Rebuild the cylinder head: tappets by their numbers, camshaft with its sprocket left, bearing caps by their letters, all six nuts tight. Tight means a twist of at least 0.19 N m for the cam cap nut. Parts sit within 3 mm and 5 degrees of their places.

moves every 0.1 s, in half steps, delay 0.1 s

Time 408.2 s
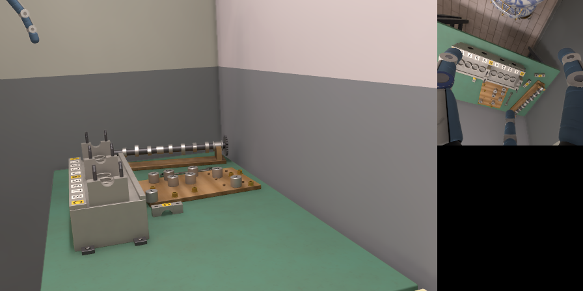C513 R387494478499600500482500598142t500418647i571541647m429541647e321440432

hold
R506504496t500506500i495497500m505497500
R517512489500502500500t500512500i490494500m510494500
R533524480500506500500t500511500i490494500m510494500
R545534469500512500500t500509499i491495499m509495499
R553544459500516500500t500506500i491495500m509495500
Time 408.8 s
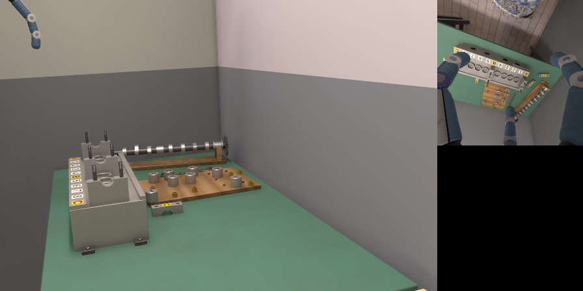C513 R392498475499600500485500599124t500430647i560535647m440535647e322440433

R559552453501520498500t500505500i490495500m510495500
R561556448499522497500t500506500i490494500m510494500
R559558443498524499500t500507500i490494500m510494500
R553558441500524500500t500508500i490494500m510494500
R549558439501524498500t500508500i490494500m510494500
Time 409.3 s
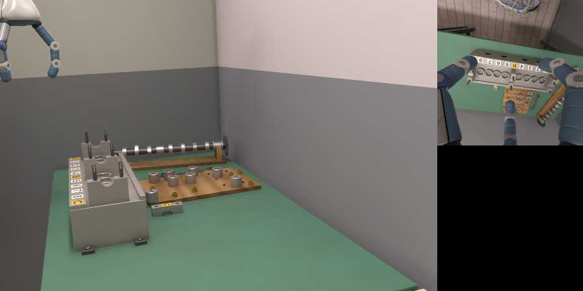C513 R407513461499600500505500600094t500440647i546526647m454526647e331440436

R546560436499524497500t500508500i490494500m510494500
R541562434499522497500t500508500i490494500m510494500
R533556438499520497500t500508500i489494500m511494500
R523548442499518497500t500511500i489494500m511494500
R516538455499512497500t500512500i495497500m505497500
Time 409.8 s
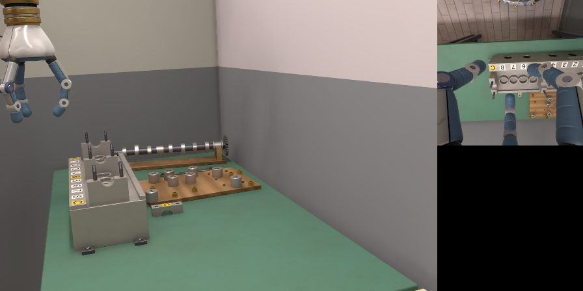C513 R418529443500600500526500597062t500453647i530518647m470518647e340441437

R512528468t500512500i495497500m505497500
R507516481500502500500t500512500
Rt500504499i493496498m507496498
R501500498t500514495i480488491m520488491
Rt500504500i501500500m499500500
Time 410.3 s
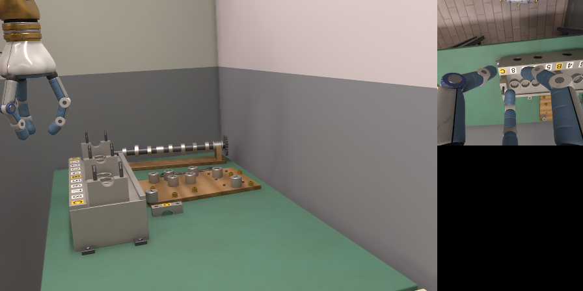C513 R420535437500600500530500595038t500469646i521512646m479512646e344442437

Rt500509498i493496497m507496497
Rt500497502i510506504m490506504 B502501501
B508504503
B517508506
B525511510
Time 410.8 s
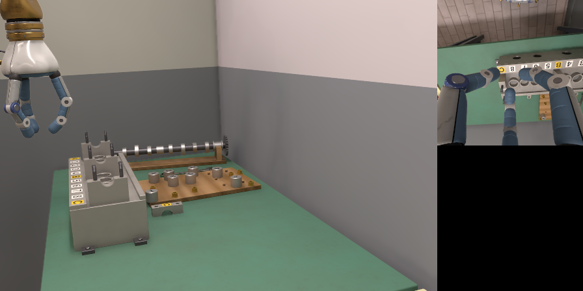C513 R422534439500600500529500596035t500474646i522512646m478512646e345442438

R501500503 B531514512
B536517514
B540520516
B543521517
B544521517
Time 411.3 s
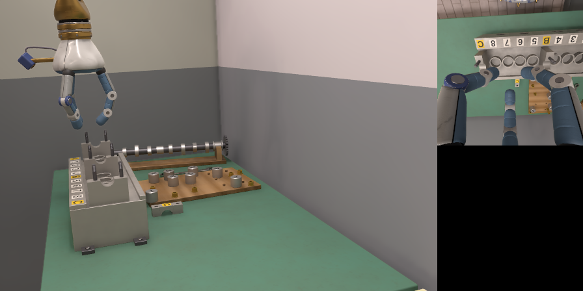C513 R438535458500600500524500597038t500473646i523513647m477513647e361442451

B542520516
B540519515
B536517514
B531515512
B524511510
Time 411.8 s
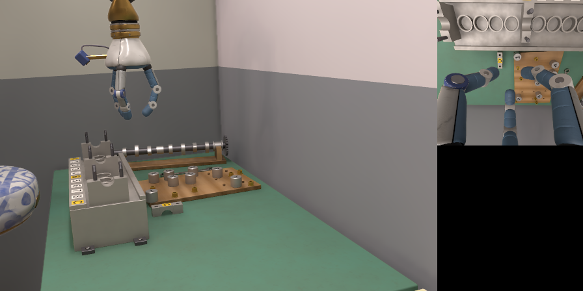C513 R456535480500600500519500598038t500473646i523513647m477513647e379442469

B517508507
B509504503
hold
hold
hold
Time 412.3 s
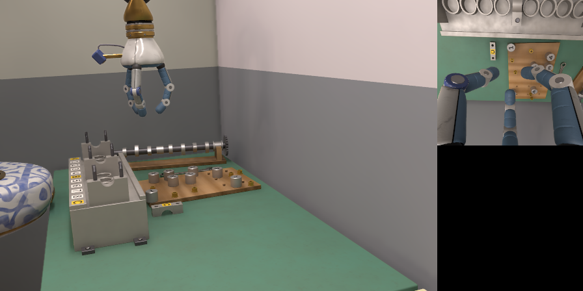C513 R460534486500600500517500599038t500473646i523513647m477513647e386442476

hold
R499486502500502500500i499500500m501500500
R497476501500504500500t500503499i495497498m505497498
R497488501500510500500t500501500i499500500m501500500
R499508502500518500500i501500500m499500500
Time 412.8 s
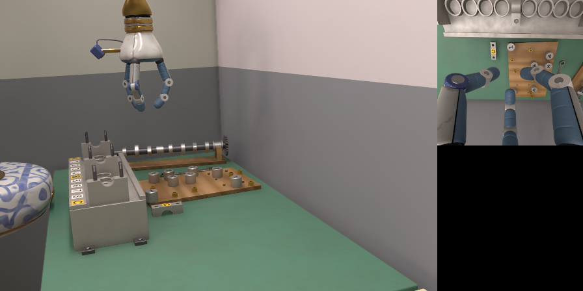C513 R460531486500600500519500598034t500474646i521512646m479512646e385442475

R499528502500536500500t500499501i502501501m498501501
R497538501500554500500
R499542502500564500500
R500544500500566500500
R500544500500566500500
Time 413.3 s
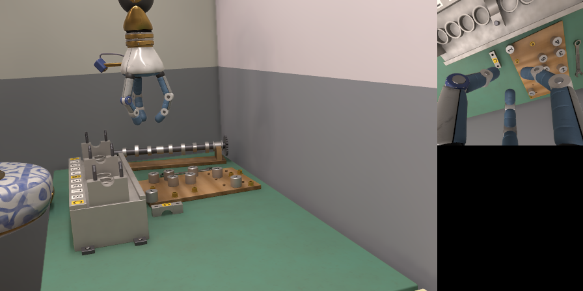C513 R460540487500600500560500580037t500473647i523513647m477513647e387443477

R498542499502566501500
R500540500502566501500
R500542500500566500500
R500542500501566498500
R498542499501566498500
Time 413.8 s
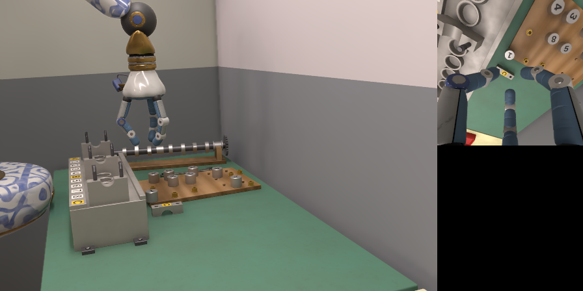C513 R460552487499600500596501529037t500473647i523513647m477513647e392445480

R498542499500566500500
R500542500500564500500
R500542500500564500500
R501542498500566500500
R500544500500566500500
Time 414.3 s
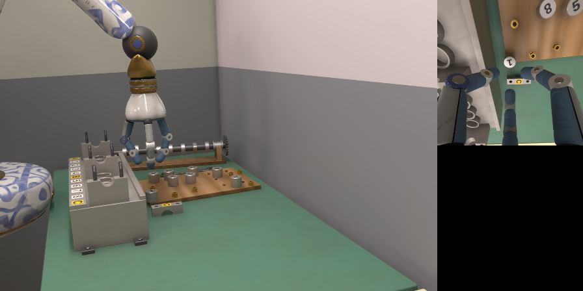C513 R460564487499600500594501467037t500473647i523513647m477513647e398448485

R500544500500560500500
R500544500501542498500
R500540500501522498500
R498522499
R498506499
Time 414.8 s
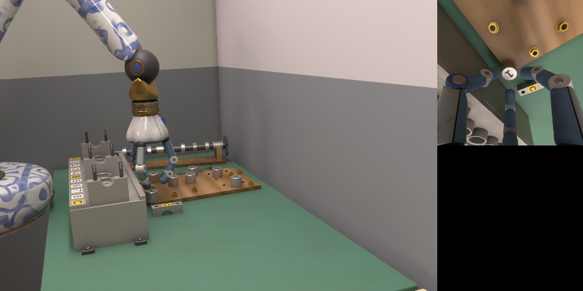C513 R460576487499600500574501433037t500473647i523513647m477513647e405453490

R500500500
R500500500500500500500
R500502500
R500510500
R500520500
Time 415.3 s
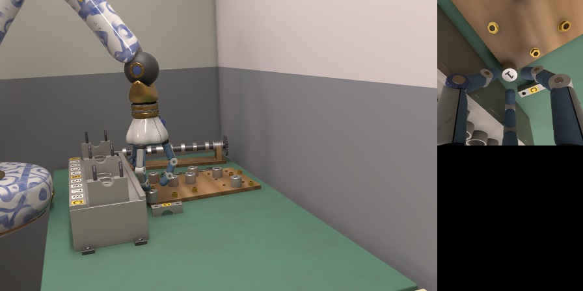C513 R460576487500600500574500433037t500473647i523513647m477513647e406453490

R498524499
R498522499
R500512500
hold
hold
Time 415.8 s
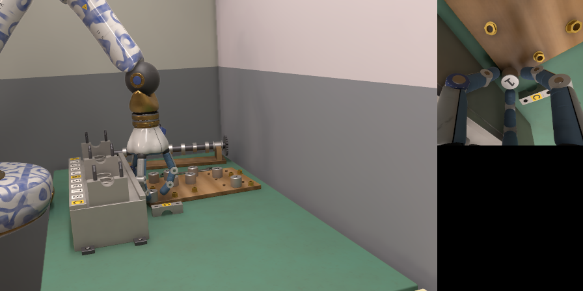C513 R460581487499600500574501433037t500473647i523513647m477513647e409455491

Rt500503500i498499500m502499500
Rt500505500i496498500m504498500
Rt500505500i496497500m504497500
Rt500505500i496497500m504497500
Rt500505500i496497500m504497500
Rt500505500i495498500m505498500
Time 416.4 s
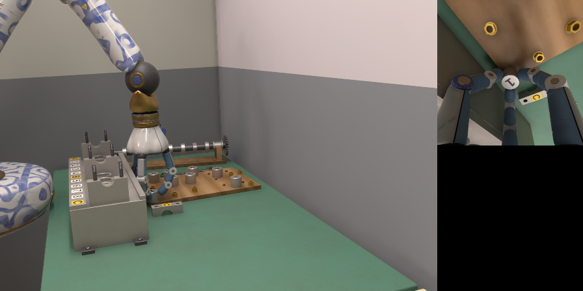C513 R460581487500600500574501433026t500480647i518510647m481510647e409455491

Rt500503498i497498498m504498498
Rt500506496i492495495m509495495
Rt500510494i487492492m513492492
Rt500511495i486492493m514492493
Ri487493494
hold
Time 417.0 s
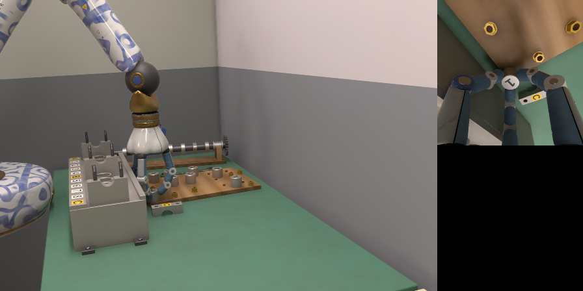C513 R460581487500600500574501433023t500481646i517509646m483510646e409455491

R500496500
R500482500m513492493
R497464501500498500500
R494444504502490501500
R489428507502482501500
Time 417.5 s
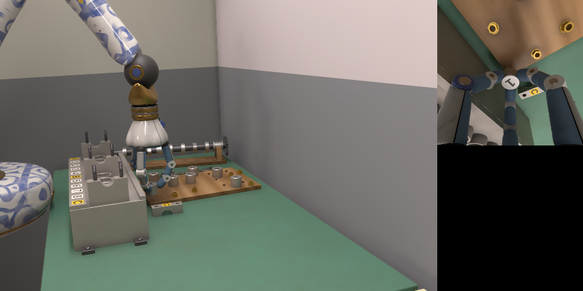C513 R459576487500600501575501434023t500481646i517509646m483510646e406453490

R481424512502478501500
R472430520503478503500
R463444527503478503500
R454456532504478501500
R443470539504476501500
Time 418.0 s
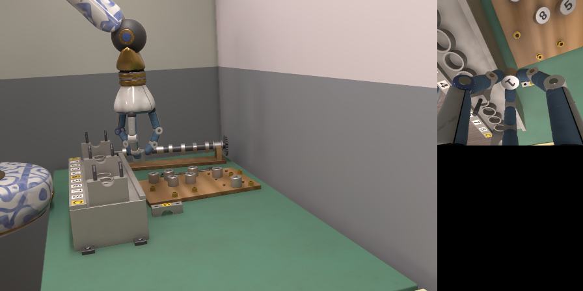C513 R452558493499600503587503451023t500481646i517509646m483510646e391445484

R433484546504474501500t500510496i486494493m512491493
R423496553506474502500
R421504554506472502500
R426510552504476501500
R434512547504482501500
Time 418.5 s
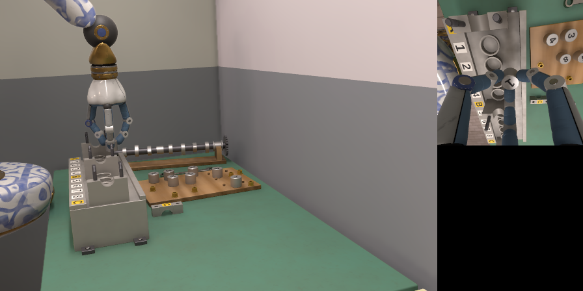C513 R433556507497600507597504474023t500481646i516510646m482509646e378441478

R452514534i488493494m513492493
R472514520502498501500
R487510508
hold
R500500500
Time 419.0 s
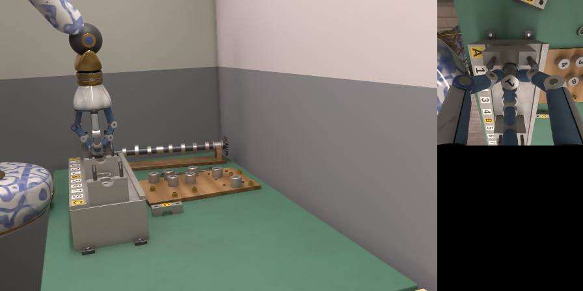C513 R424559513497600508598505480023t500481646i516510646m482509646e375441477

hold
R500500500502500501500
R500502500505500504500
R500506500507500505500
R503508499
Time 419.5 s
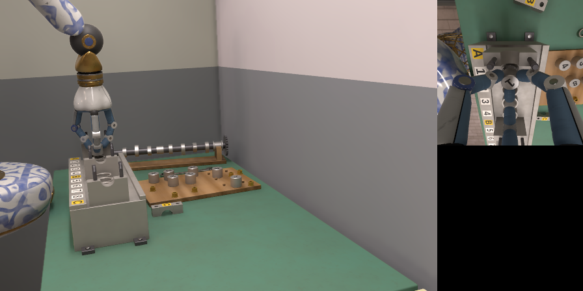C513 R424559514495599510598507480023t500481646i516510646m483509646e376441478

R501506498i488492494m514493493
R500506500
R500508500t500508497i491494496m510494495
Rt500503499i497498499m503497499
Rt500499500i500501500m499500500
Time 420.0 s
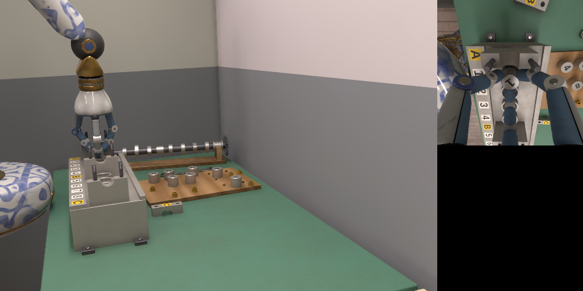C513 R424562513494599511598508480023t500481646i517509646m483510646e378441479

Rt500499500i501501500m499500500
Rt500498500i501501500m498501500
Rt500498499i502501499
Rm498501499
Rt500498500i501501500m499501500
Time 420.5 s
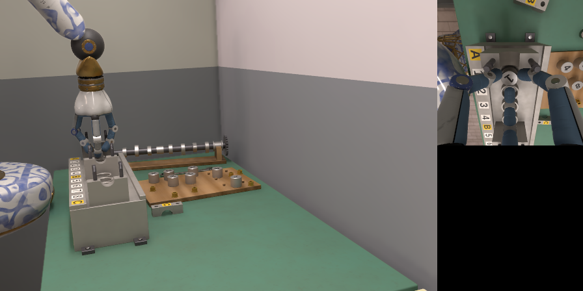C513 R424562513495599511598508480029t500478646i519511646m480511647e378441479

Ri501501501m499501500
Ri501501501
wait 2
R508490503
R517480506500498500500t500497500i502501500m498502500
R536482513496492501500
R556492520489484500500i502501500
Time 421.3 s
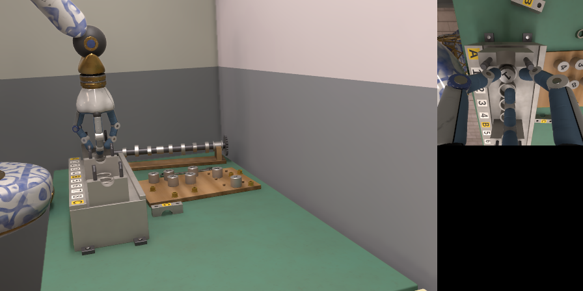C513 R425560514495599511598508481033t500476646i521512647m479512646e377441479

R575508529482474498500
R583520530477466498500e563536584
R583532530477462500500
R578542530476462502500
R561552524478466503500
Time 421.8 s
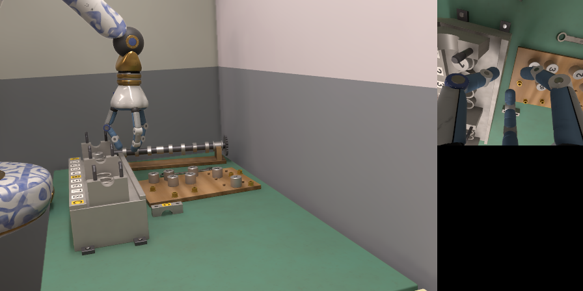C513 R445562520493599493600508506037t500473646i522513647m477513646e393449497

R543558517482472502500
R524552509491482501500
R510540502
R503522499
R500506500501500498500
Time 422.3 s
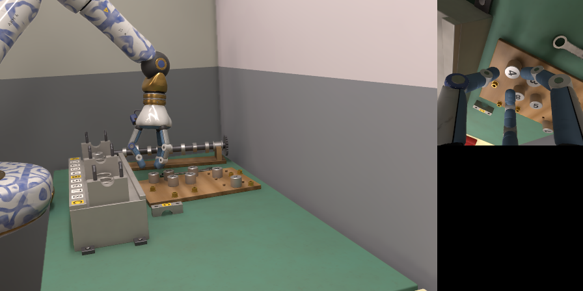C513 R456576523493597478596513525037t500473646i523513647m477513646e405462510

hold
hold
R498510499
R498522499
R500524500
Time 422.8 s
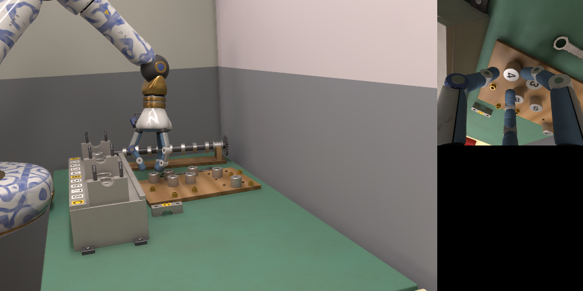C513 R456578523494597478596512525037t500473646i523513647m477513646e406462510

R500520500
hold
hold
R500500500
Rt500504500i496497500m504497500
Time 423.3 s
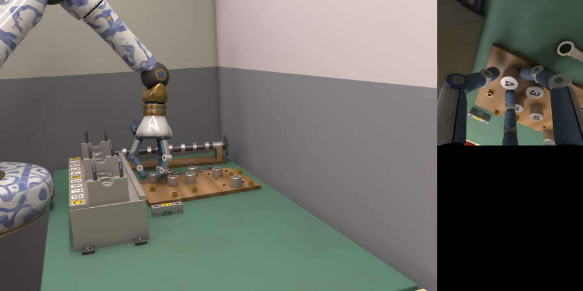C513 R456582523494597478596512525037t500473646i523513647m477513646e407464512

hold
Rt500504500i496497500m504497500
Rt500504500i495498500m504498500
Rt500504500i495498500m504498500
Rt500499500i499500500m501500500
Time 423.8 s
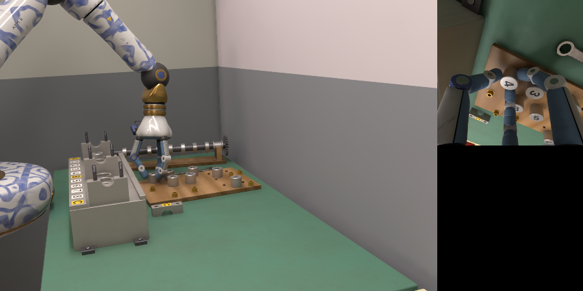C513 R456582523494597478596512525026t500478647i518510647m481510647e407464512

Rt500503498i495497497m506497497
Rt500508496i490494494m511494494
Rt500511495i486492492m514492492
Rt500510496i487493493m513493493
Rm512493494
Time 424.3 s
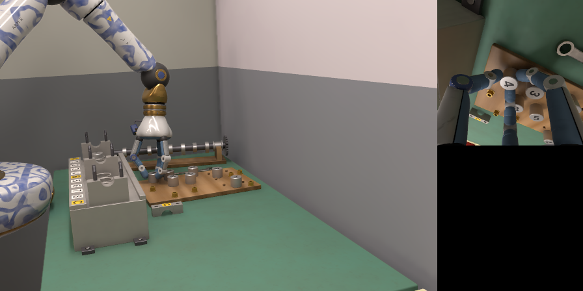C513 R456582523494597478596512525023t500480646i516509646m483510646e407464512

hold
R501490498
R499472497
R495452492500492500500
R490432486500482500500
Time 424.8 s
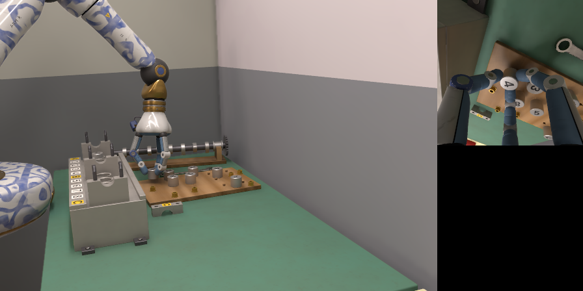C513 R456578523494597478596512526023t500480646i516509646m483510646e406463511

R481424470500474500500
R468428452500470500500
R457436438500466500500
R450448427499464502500
R447460417497464501500
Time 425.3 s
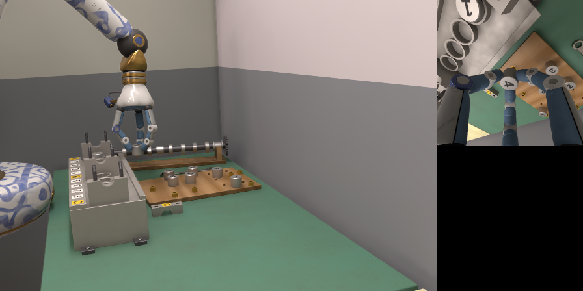C513 R447559511500598479585511551023t500480646i516509646m483510646e393449496

R444470414497464501500
R447486422497468501500
R456504433497476501500m511492494
R468518452497486501500
R482526472
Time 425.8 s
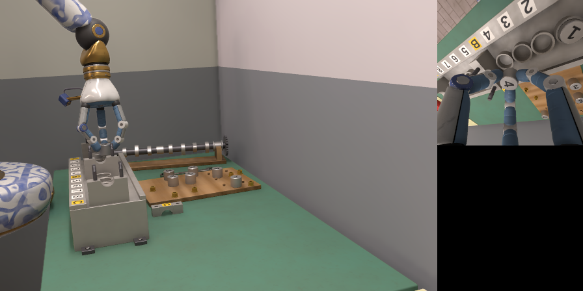C513 R434556491506598479567511573023t500480646i516509646m483509646e376441477

R491524488
R497512497
hold
hold
R502502501497500501500
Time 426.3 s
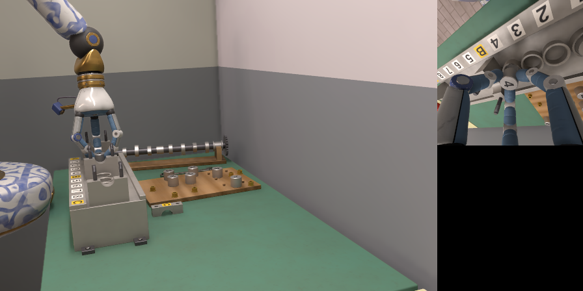C513 R432560488506597478567512574023t500480646i516509646m483509646e377441477

R502506501
R500508500498500499500
R498506499
R500506500
R500508500t500507497i491495495m509494496
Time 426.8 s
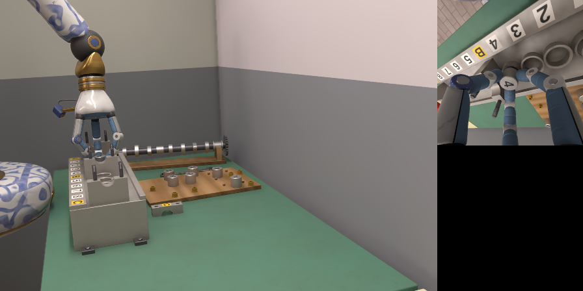C513 R432561488506597477567513573023t500480646i516509646m483509646e378441478

R500506500t500502499i497498499m503498499
Rt500499500i501500500m499500500
Rt500499500i501501500m499501500
Rt500498500i501501500m499501500
Rt500499500
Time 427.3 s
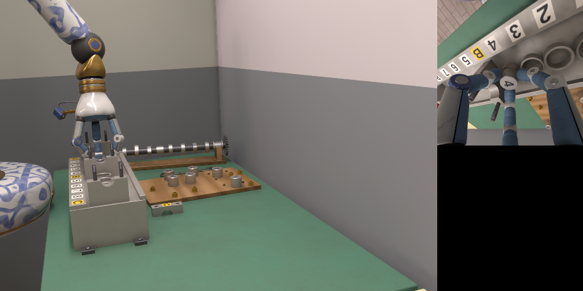C513 R432562489506597477567513573027t500478646i518510646m481511646e379441479

hold
Ri502501500m498501500
Ri503502500
Rt500499500
hold
R502498501
R508490507
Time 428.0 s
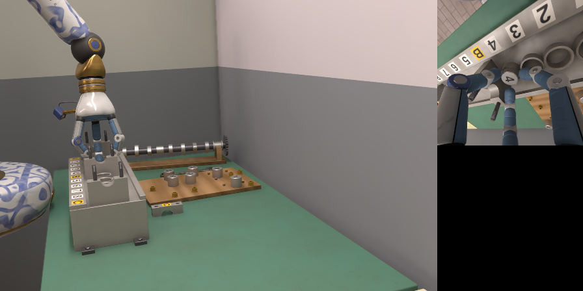C513 R432562489506597477567513573032t500476646i521512646m480512646e379441479

R517482517t500498500i502501500m498502500
R533482533502500501500
R549488547506500502500m498501500
R564496559508498503500
R572504566509498503500
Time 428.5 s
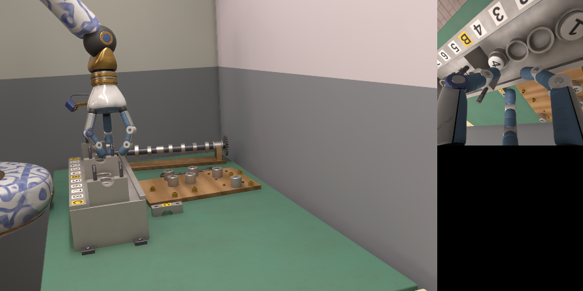C513 R439559495505598479567512574036t500474646i523513646m478513646e382442483

R573512569511498504500
R573520569513496505500
R573526569514496503500
R572530566514498503500e560544541
R570532566514498503500
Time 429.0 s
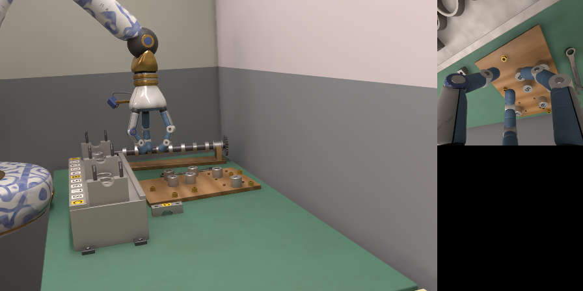C513 R459563514501599488564508576037t500474646i523513646m477513646e400451495

R570534566512498502500
R564536559510498502500
R554536551511498500500
R540534538
R524528521
